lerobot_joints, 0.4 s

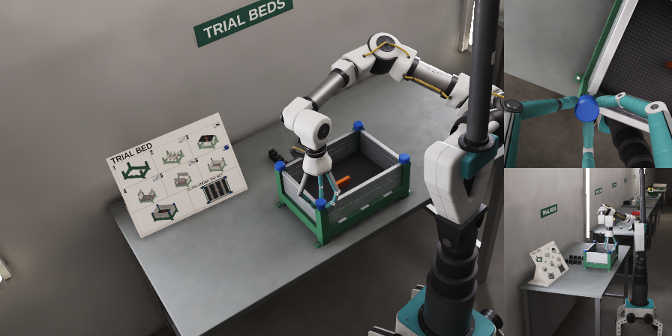R joints 120 -16 -95 81 -62 82 21, 306 283 177, -1 0 -100, -30 -95 1, 26, tips 0 -21 198, 16 9 198, -16 10 198. Torso joints 307. Base. Camera -549 1071 1368, 63 -42 -66, -65 -75 -14
{"j1.pos": 120.1, "j2.pos": -15.5, "j3.pos": -95.4, "j4.pos": 81.4, "j5.pos": -62.4, "j6.pos": 82.3, "j7.pos": 21.1, "grip.pos": 15, "thumb_x.pos": 0.0, "thumb_y.pos": -20.7, "thumb_z.pos": 197.8, "index_x.pos": 15.9, "index_y.pos": 9.1, "index_z.pos": 198.1, "middle_x.pos": -16.2, "middle_y.pos": 9.8, "middle_z.pos": 197.8, "t1.pos": 306.9, "forward.pos": 0.0, "left.pos": 0.0, "turn_left.pos": 0.0}

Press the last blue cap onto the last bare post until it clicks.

{"j1.pos": 118.3, "j2.pos": -15.8, "j3.pos": -96.9, "j4.pos": 82.2, "j5.pos": -63.9, "j6.pos": 80.4, "j7.pos": 21.6, "grip.pos": 25, "thumb_x.pos": 0.0, "thumb_y.pos": 16.2, "thumb_z.pos": 181.7, "index_x.pos": -29.5, "index_y.pos": -16.9, "index_z.pos": 171.6, "middle_x.pos": 29.5, "middle_y.pos": -17.6, "middle_z.pos": 171.7, "t1.pos": 306.5, "forward.pos": 0.1, "left.pos": 0.0, "turn_left.pos": 0.0}
